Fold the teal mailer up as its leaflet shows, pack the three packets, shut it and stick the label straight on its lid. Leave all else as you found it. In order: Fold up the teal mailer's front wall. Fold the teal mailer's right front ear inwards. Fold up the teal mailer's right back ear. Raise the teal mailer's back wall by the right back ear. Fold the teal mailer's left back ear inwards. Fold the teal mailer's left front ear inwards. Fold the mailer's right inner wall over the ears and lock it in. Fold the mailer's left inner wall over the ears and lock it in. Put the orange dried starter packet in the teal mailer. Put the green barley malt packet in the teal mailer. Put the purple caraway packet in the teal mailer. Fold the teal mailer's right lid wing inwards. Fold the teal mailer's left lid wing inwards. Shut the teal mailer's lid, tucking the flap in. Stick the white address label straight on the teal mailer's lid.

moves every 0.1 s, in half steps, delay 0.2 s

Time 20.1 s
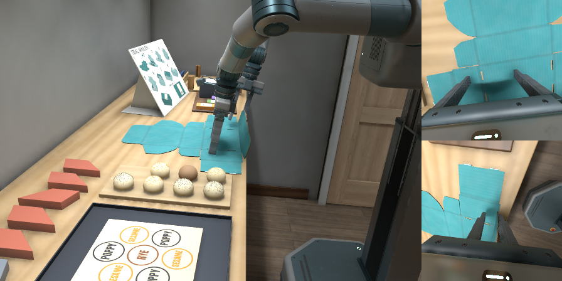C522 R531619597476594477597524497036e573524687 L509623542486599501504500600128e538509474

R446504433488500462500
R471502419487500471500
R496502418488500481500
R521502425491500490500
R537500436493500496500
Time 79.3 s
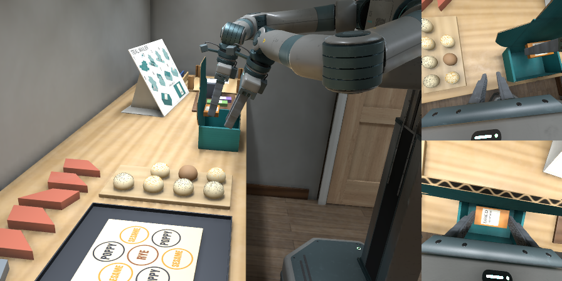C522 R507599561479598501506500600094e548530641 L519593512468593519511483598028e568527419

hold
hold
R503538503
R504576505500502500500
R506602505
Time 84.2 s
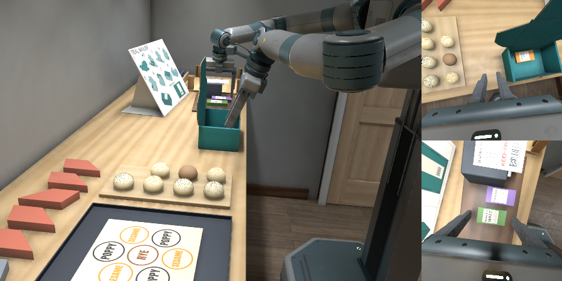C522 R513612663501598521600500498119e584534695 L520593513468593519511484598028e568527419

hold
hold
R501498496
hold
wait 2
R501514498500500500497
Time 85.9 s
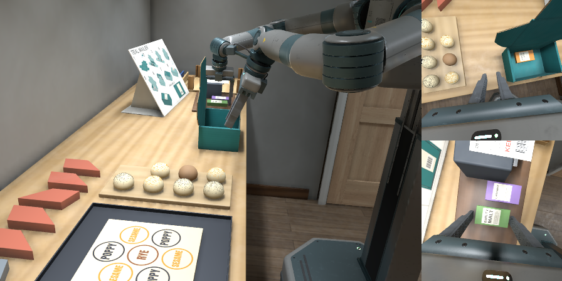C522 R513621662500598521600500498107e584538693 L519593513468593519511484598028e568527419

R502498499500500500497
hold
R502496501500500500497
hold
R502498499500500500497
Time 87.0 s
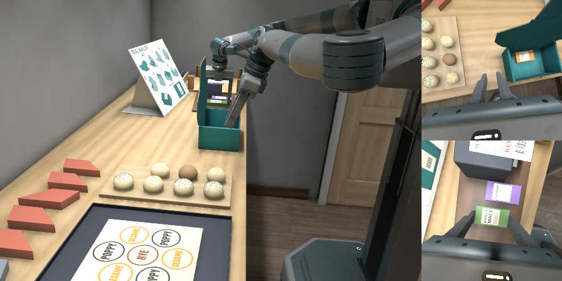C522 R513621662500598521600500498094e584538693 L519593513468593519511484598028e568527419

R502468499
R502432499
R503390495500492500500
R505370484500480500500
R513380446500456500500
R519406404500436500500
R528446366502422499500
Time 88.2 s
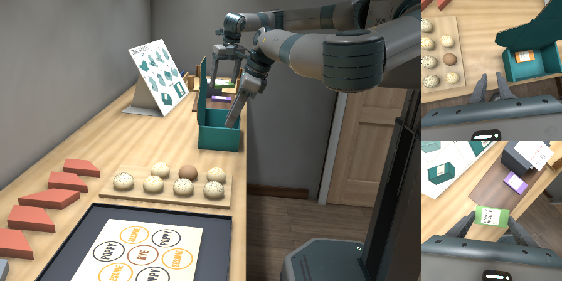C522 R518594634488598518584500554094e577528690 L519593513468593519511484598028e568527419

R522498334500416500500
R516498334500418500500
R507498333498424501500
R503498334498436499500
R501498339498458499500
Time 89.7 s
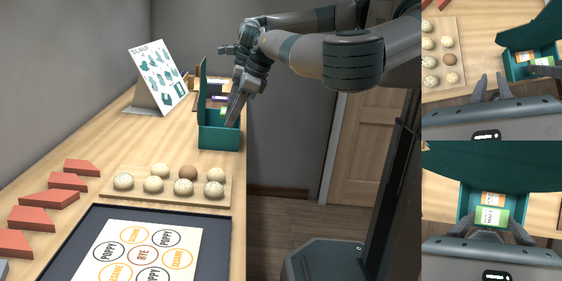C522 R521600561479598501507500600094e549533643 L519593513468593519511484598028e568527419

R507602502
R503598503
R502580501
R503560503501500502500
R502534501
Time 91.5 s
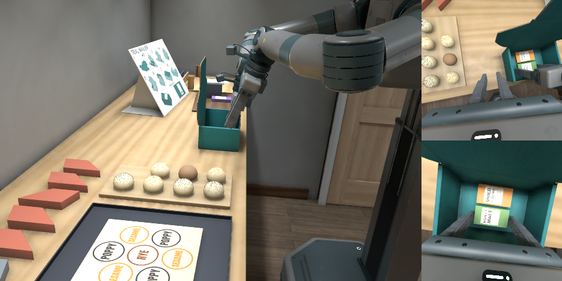C522 R522623561480598502507500600104e553546642 L519593512468593519511483598028e568527419

hold
R502464501
R502426501
R501382502
R504364511
R505376549
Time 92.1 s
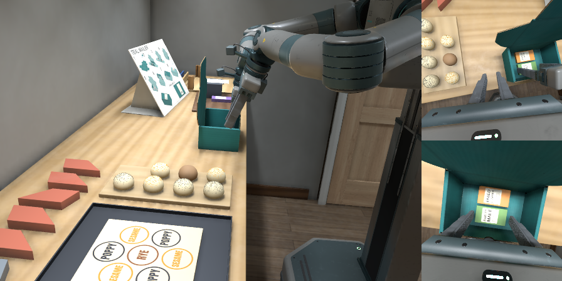C522 R522615561479598502507500600104e552543643 L519593513468593519511483598028e568527419

R508406594500502500500
R508446636500508500500
R508474656500516500500
R509492667500536500500
R509498667500554500505
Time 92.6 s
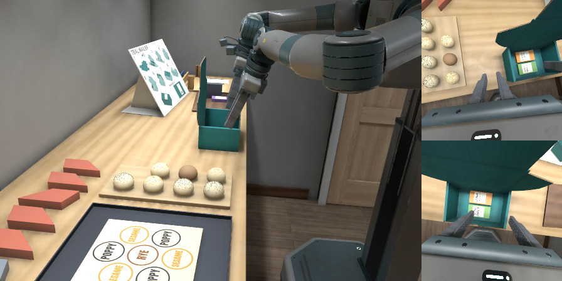C522 R523595574479598502508500600104e553529656 L519593512468593520511483598028e568527419

R505500666500568500500
R499500666502572499504
R493500667501574498500
R491498668502574499505
R491498668500574500500
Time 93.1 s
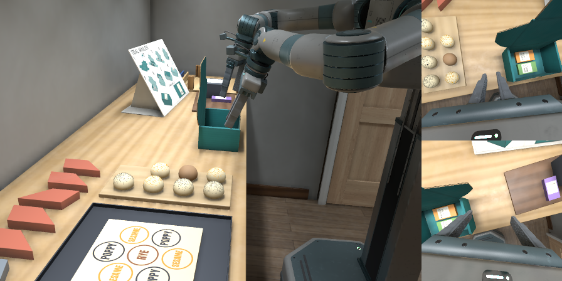C522 R523594613481598510550501587113e569528682 L520593513468593519511483598028e568527419

R491498668500574500500
R490498666500574500500
R490498666502574499500
R488498665502574499500
R489506660502572501500
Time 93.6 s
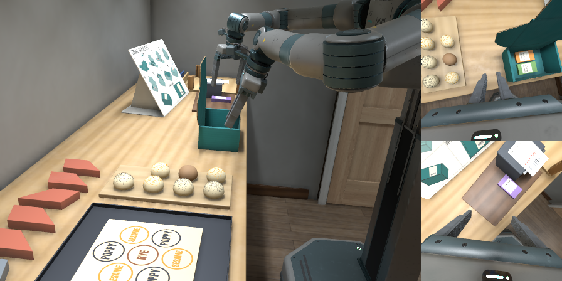C522 R521594649490598517588500547118e585526698 L520593513468593519511484598028e568527419

R492538632502562501500
R495572600502550501500
R498592555501530502500
R499588525
R501560504
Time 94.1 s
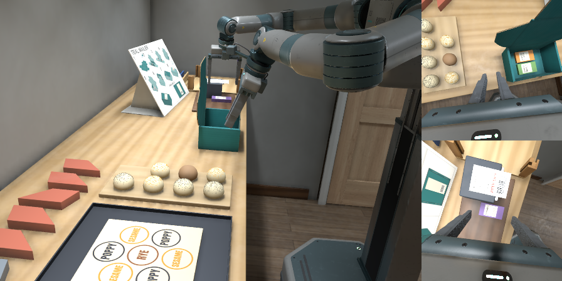C522 R519602679500598520600500501118e594527704 L520592513468593519511484598028e568527419

hold
R501506498
hold
hold
hold
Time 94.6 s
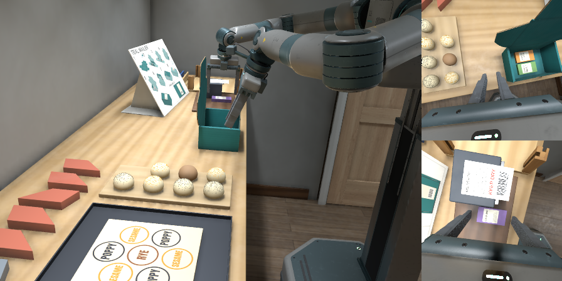C522 R519612680500598520600501498118e595532703 L520593513468593519511484598028e568527419

hold
R501498496
hold
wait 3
R503514497500500500497
R503532495502502499500e486508490
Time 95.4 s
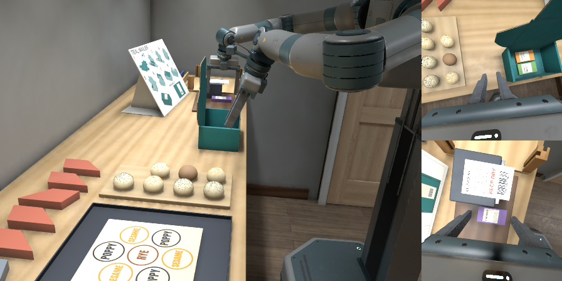C522 R519612680500598521600501498118e595532703 L519593513468593519511484598028e568527419

R503544495502502499497e486514488
R501542496500500500497
R501530498500500500497
R502514499500500500497
hold
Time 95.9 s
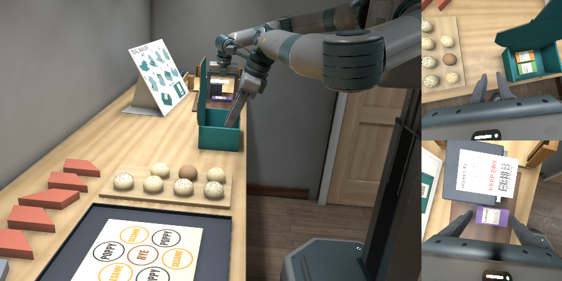C522 R519619679500598521600500498112e593534702 L519593513468593519511484598028e568527419

R504498499500500500497
hold
R502498499500500500497
hold
R502498499500500500497
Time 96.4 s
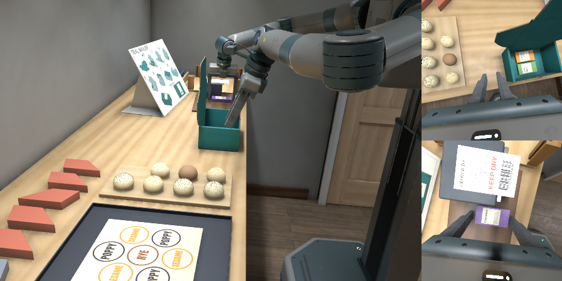C522 R519621679501598521600500498103e593535701 L519593513468593519511484598028e568527419

hold
R502498499500500500497
hold
R502498499500500500497
hold
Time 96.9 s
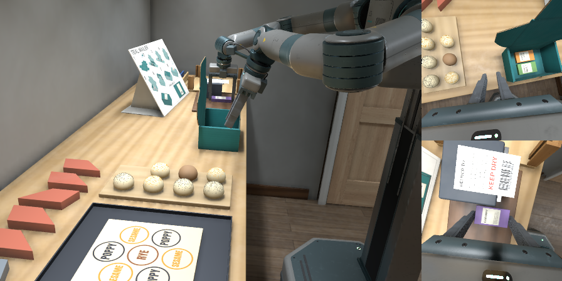C522 R519621679501598521600500498097e593535701 L519593513468593519511484598028e568527419

R502498499501500502497
hold
hold
R502498499500500500500
hold
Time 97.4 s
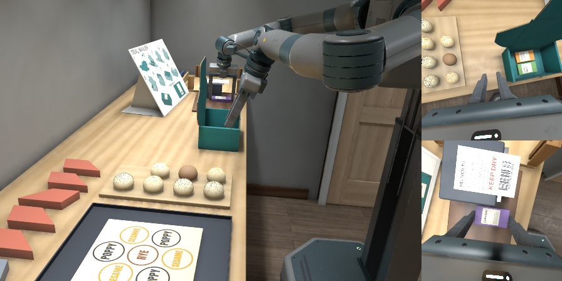C522 R519621679500598521600500498094e593535702 L520593513468593519511484598028e568527419

hold
R502466499
R502430499
R503388495500496500500
R505368482500488500500
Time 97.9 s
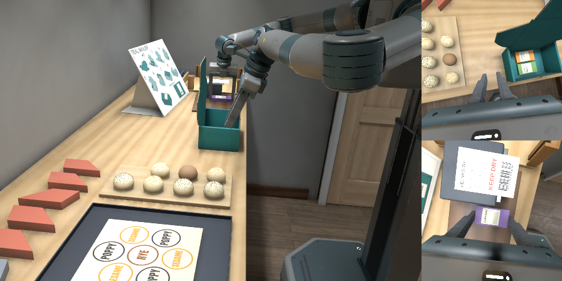C522 R519618679501598521600500498094e593534702 L519593513468593519511484598028e568527419

R507378441500466500500
R510408396500446500500
R511448359500430500500
R513476339500426500500
R515492332499424498500
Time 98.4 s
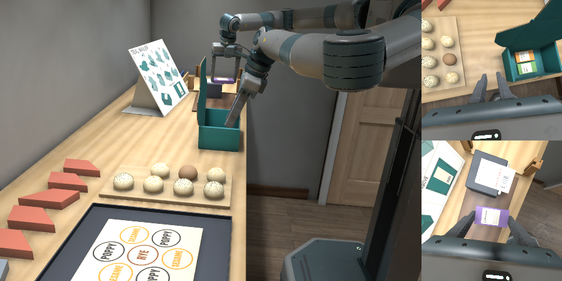C522 R520595668495598520598501520094e593526703 L520592513468593519511484598028e568527419

R515496330499424498500e430506444
R517498330499424498500e426506437
R517498330500424500500e424506429
R515500330500426500500
R510498329500426500500
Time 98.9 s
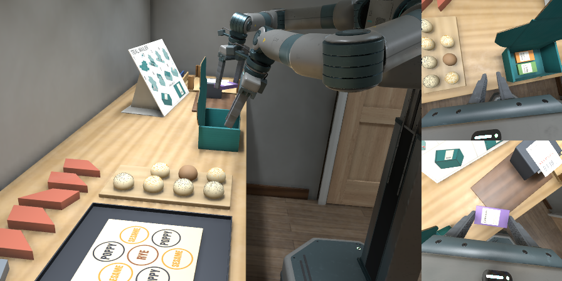C522 R522594632485598515572500570094e581526694 L519593513468593519511484598028e568527419

R502498330500426500500
R494498330498426499500
R484498331498438499500
R476498334498452501500
R473498337498470501500
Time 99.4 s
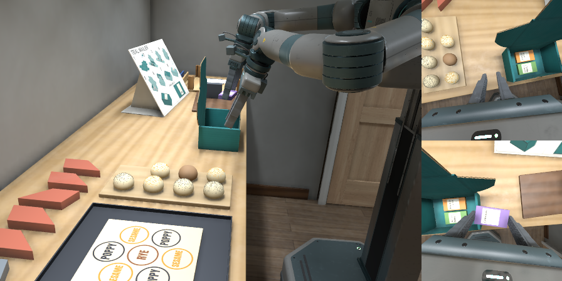C522 R522594595480598506524499597094e564528675 L519593513468593519511484598028e568527419

R475502349
R477520386
R482538428
R488536468
hold
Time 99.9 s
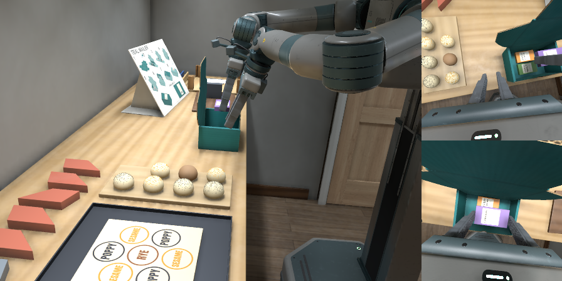C522 R516596564480598502507499600094e550529647 L519593512468593519511483598028e568527419

R500506500
hold
hold
hold
hold
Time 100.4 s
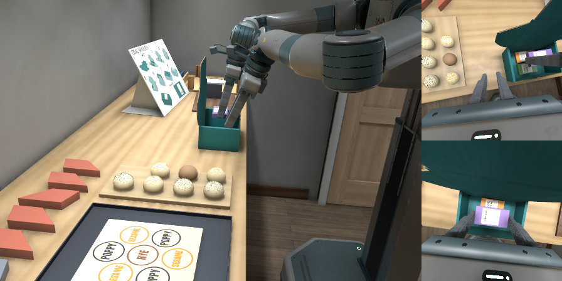C522 R515600561479598501507500600094e549532643 L519593513468593519511484598028e568527419

hold
R504498505
hold
hold
hold
R503532503
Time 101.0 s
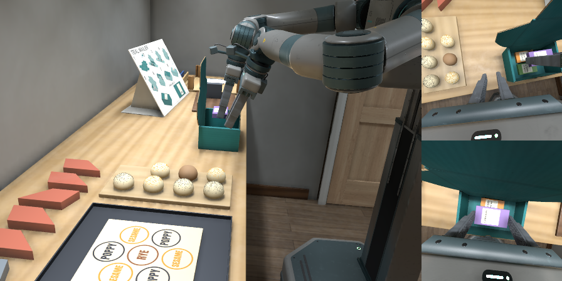C522 R515600561479598501507500600094e549533643 L519593512468593519511483598028e568527419

R503564503
R503586503
R501580502
R501564502
R502546501
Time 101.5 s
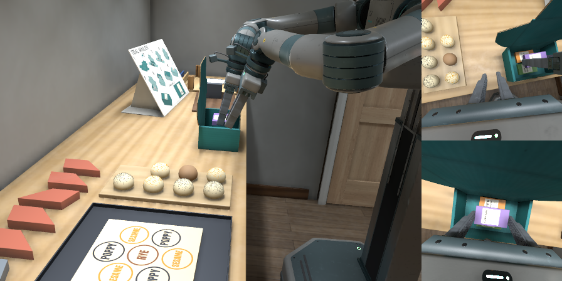C522 R515609561480598501507500600094e550537643 L519593512468593519511483598028e568527419

R502526501
R502512501501500502510
hold
R502500501500500500500
hold
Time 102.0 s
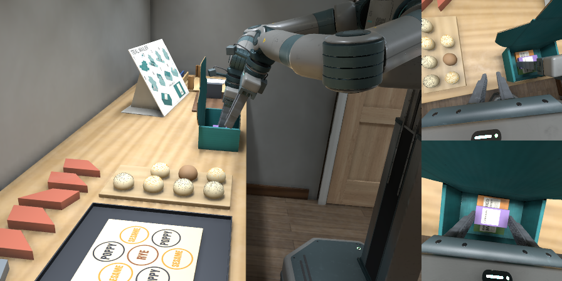C522 R515619561479598501507500600094e551543642 L519593512468593519511483598028e568527419

hold
hold
hold
hold
R502464501
R505430503
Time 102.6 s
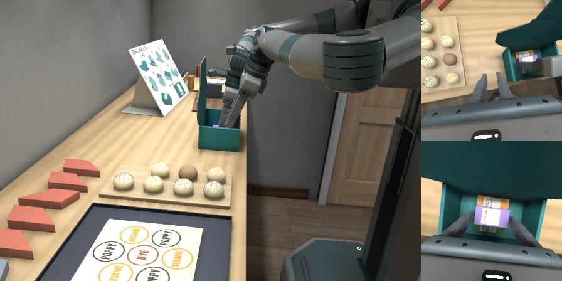C522 R515619561479598502507500600104e552543642 L519593512468593519511483598028e568527419

R510392512
R518382524499504498500 L502500508498500501500
R524406543494526494500 L504508532493498504500
R531444560488550489492 L503518566486496509500
R532476572483568484500 L504528595480494510500
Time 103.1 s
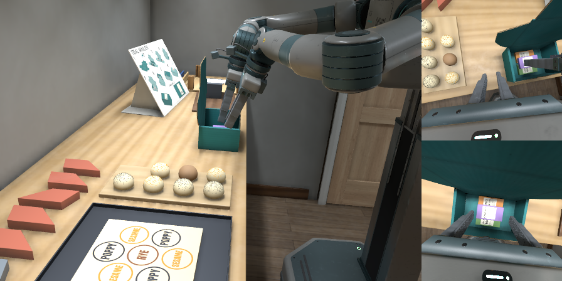C522 R516604563479598501508500600104e550535645 L519593513468593519511484598028e568527419

R533486574480576483487 L502536608476494511500e405528640
R529490575480580481500 L491554595480494510500
R527492573480582481492 L479572569486496509500
R518494574480582481500 L471582536
R513496571480580481493 L471576515499500502490
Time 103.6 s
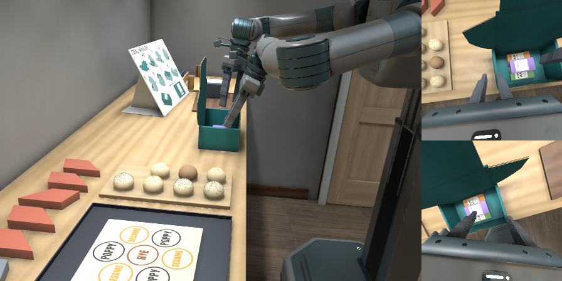C522 R523596578490599496557509581081e556534659 L519601532461592505508498600028e552532442

R506494574480580481500 L480552504
R502496575480580481500 L492530500500500500482
R496496576480582481500 L498514501
R488500577480578483500 L500516500
R461504579483564486500 L500522500
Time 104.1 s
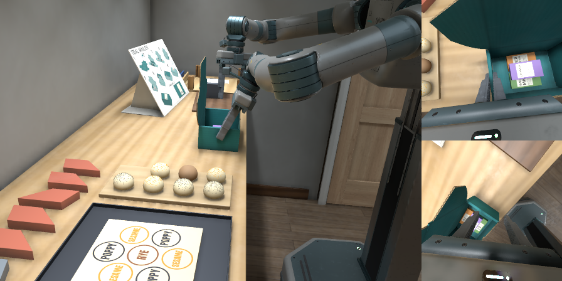C522 R525595594498599483594507532074e568538677 L514613535459591503508500600009e550541450

R433510575488546489500 L502526499
R403512546494526494500
R390514509 L501528498
R419508462
R465504433
